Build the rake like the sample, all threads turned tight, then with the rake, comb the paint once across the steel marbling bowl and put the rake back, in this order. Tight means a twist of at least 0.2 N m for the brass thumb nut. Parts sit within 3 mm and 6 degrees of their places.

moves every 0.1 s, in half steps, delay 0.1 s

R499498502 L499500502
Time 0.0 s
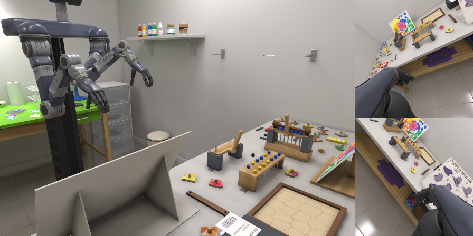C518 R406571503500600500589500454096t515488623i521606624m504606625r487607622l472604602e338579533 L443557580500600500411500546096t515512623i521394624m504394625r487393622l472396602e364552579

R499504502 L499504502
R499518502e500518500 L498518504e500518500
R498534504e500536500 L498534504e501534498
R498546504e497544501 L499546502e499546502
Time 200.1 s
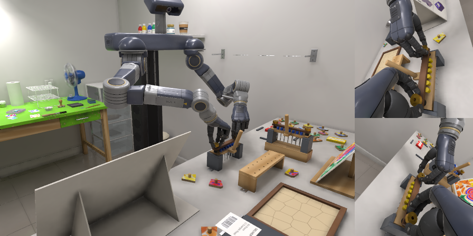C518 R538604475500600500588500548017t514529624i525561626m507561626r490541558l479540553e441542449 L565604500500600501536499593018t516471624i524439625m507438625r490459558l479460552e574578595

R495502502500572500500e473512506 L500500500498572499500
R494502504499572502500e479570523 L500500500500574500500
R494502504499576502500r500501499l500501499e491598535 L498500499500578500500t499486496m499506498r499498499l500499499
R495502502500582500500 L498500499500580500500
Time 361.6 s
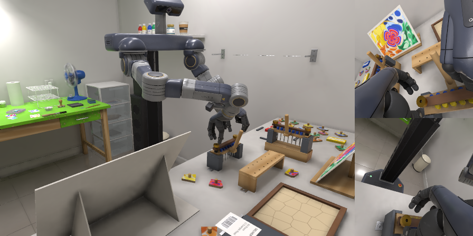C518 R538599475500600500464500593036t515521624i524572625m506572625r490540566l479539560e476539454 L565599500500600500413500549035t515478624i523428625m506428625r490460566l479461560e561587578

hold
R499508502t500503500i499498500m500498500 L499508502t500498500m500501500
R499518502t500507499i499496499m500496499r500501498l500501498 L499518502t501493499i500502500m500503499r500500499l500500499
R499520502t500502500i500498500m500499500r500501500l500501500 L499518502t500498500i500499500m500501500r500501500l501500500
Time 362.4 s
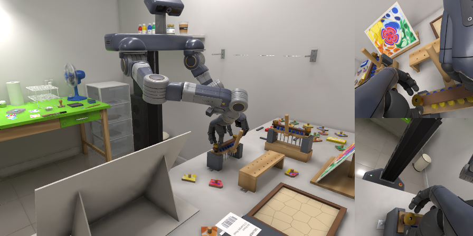C518 R538604475500600500464500593033t515523624i523571625m506571625r490541566l479539560e477541455 L565604500500600500413500549031t515475624i523430626m506429625r490460566l479461560e559589581

Lt500502500
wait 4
R497498501
hold
hold
hold
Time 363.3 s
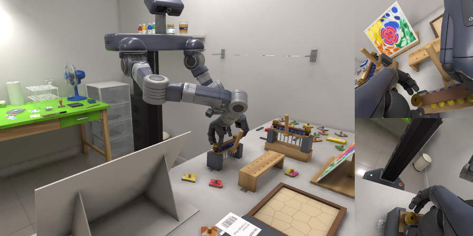C518 R538605475500600500464500593033t515523624i524571625m506571625r490541566l479539560e477542455 L565605500500600500413500549033t515477624i523430626m506429626r490460566l479461560e559589581

Rt500504500i500495500m500495500 Lt500495500i500507500m500506500
hold
Rt500504500i500495500m500495500 Lt500495500i500507500m500506500
Rt500504500i500495500m500495500 Lt500495500i500507500m500506500
Ri500495500m500495500 Lt500498500i500507500m500506500
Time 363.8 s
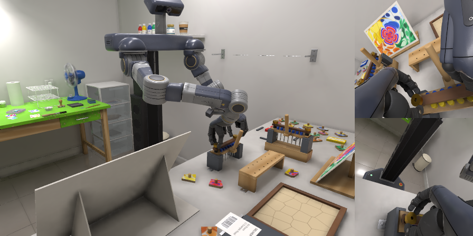C518 R538605475500600500464500593023t515527624i524565625m506565625r490541566l479539560e477542455 L565605500500600500413500549021t515473625i524437626m506436626r490460566l479461560e559589581

Rt500499500i500495500m500495500 Lt500501500i500502499m500503500
Ri500495500m500500499 Lt500493498i499505498m500503498r500500499l500500499
Rt500504499i500499499m500498498l500500499 Lt501484496i499507497m500504497r500500497l501500497
Rt501513497i499497499m500496498r500500498l500500498 Lt502480494i499510497m500507496
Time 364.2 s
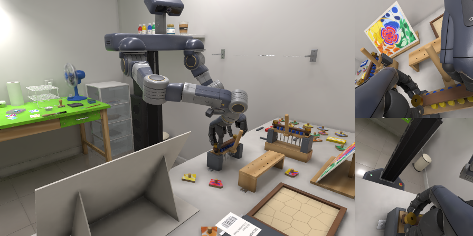C518 R538605475500600500464500593020t515526624i524561626m506563625r490541566l479539560e477542455 L565605500500600500413500549019t515472624i524439626m506438625r490460565l479461559e559589581

Rt501518496i499495498m500493498r500500497l501500497 Lr500500497
R499498502500526500500t501513497i499495498m500494498r500500497 L499500502500528500500i498511497m500508497r500500497l501500497
R499500502500574500500r500500497l501501497e433512478 L499500502500574500500t501482495r500500497e512502556
R499500502498606499500t501511497r500500497 L497498501500578500500r500500497
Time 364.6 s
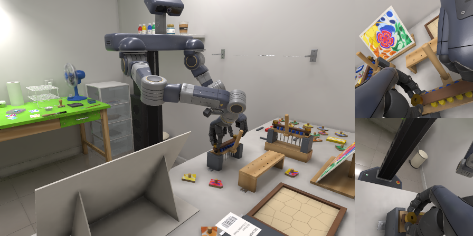C518 R538605475500600500489500599018t515529624i524561625m506563625r490540563l479539557e470543453 L565605500500600501428500569017t516471624i525439626m507438625r490460561l479461555e560589587

R499500502500616500500m499493498r500500497l500500498e386520479 L497498501498542499500r500500497l500500498
R500500500501614498500t501513496i499494498m499492497r500500497l500500498
R498498499501608498500l500500498e407500493 L497500501500502500500i497511496r500499497l500500498
R499498502501590498500t501515495i499493498m500491497r500501497l500501498
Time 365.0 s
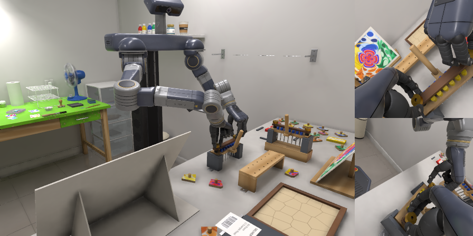C518 R538605474500600499567501575017t515530624i524561625m506563625r490540559l479540554e447545449 L565605500500600500442500582017t516471624i524439626m507438625r490460558l479461553e560589591

R501498503501550498500t501516495l500501498
R501498503500516500500 Lr499499499l500499499
Rr499501499l500501499
R499498502500500500500r499501499l500501499
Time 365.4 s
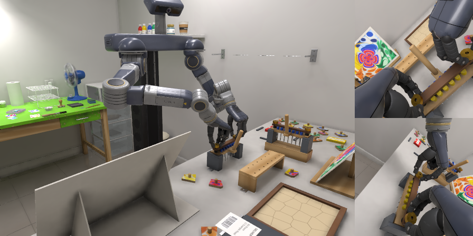C518 R538605474500600500582500558017t515529624i524561625m506562625r490542557l478542551e443544449 L565605500500600500442500582018t516471624i524439626m507439625r490459557l479460552e560589591

R499498502 Lm499507497r500498499l500499499
hold
hold
L501500503
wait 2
R499500502500532500500 L500500504500532500500
R499500502500564500500e473494501 L500500504500562500500
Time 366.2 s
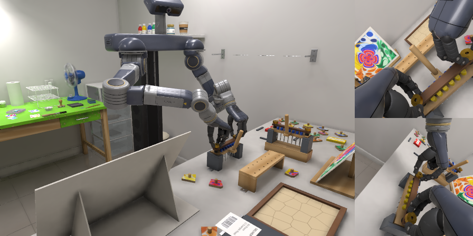C518 R539605475500600500587500550017t515529624i524561625m506562625r490542556l478542551e441543449 L565605500500600500450500587017t516471624i524439626m505439625r490457556l478459551e561589592

R498500504499574502500e477530512 L498500504500570500500
R498500504499578502500e482582529 L499500502500548500500
R500500500500582500500e494606543 Lt498483495i498513496l500499500
R501498498501578498500
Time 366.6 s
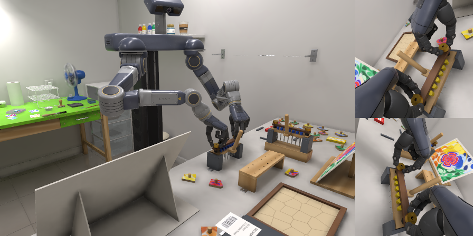C518 R538605475500600500599501488017t515529624i524561625m506562625r490542556l478542551e437557455 L565605500500600500482500598017t518470624i524439626m505439625r490457556l478458551e565587596

R499498497500548500500
R500498500498518499500 Lt496483495i498512496m501506498
R500498500
hold
